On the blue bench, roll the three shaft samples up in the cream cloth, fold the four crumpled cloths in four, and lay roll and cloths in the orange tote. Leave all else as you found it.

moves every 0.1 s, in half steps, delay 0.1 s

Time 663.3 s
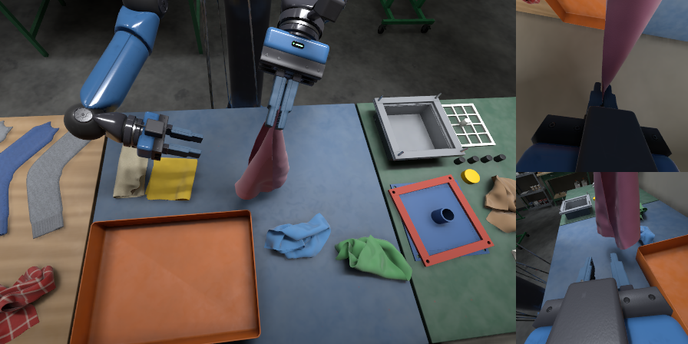C567 R473627318593538499499500400032e440589395 L511577300477547415597514481007e553591413

hold
hold
hold
hold
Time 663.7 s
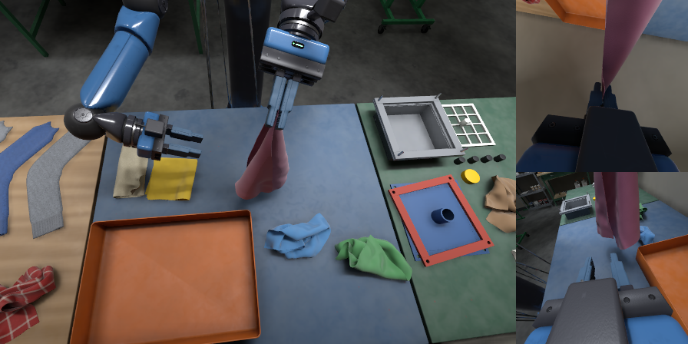C567 R473627318593538499499500400032e440589395 L511577300477547415597514481007e553591413

hold
hold
hold
hold
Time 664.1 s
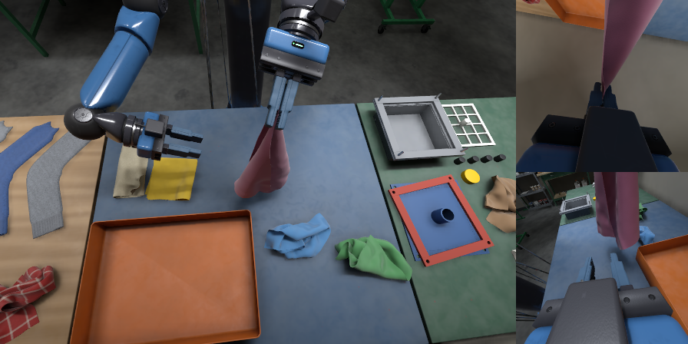C567 R473627318593538499499500400032e440589395 L511577300477547415597514481007e553591413

hold
hold
hold
hold
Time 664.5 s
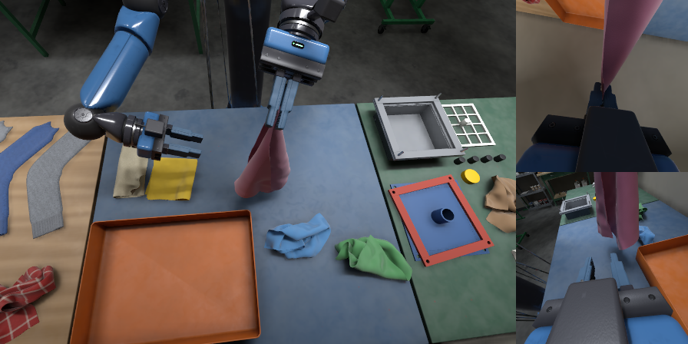C567 R473627318593538499499500400032e440589395 L511577300477547415597514481007e553591413

hold
hold
hold
hold
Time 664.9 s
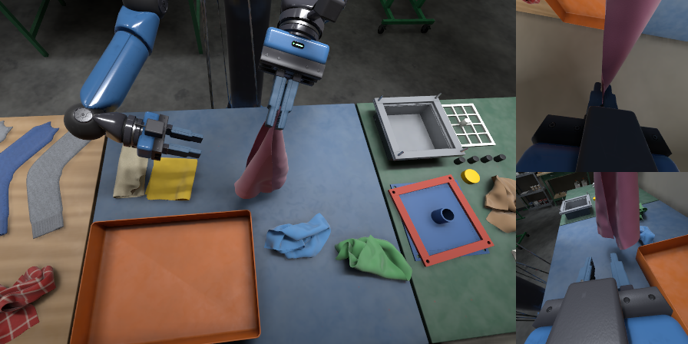C567 R473627318593538499499500400032e440589395 L511577300477547415597514481007e553591413

hold
hold
hold
hold
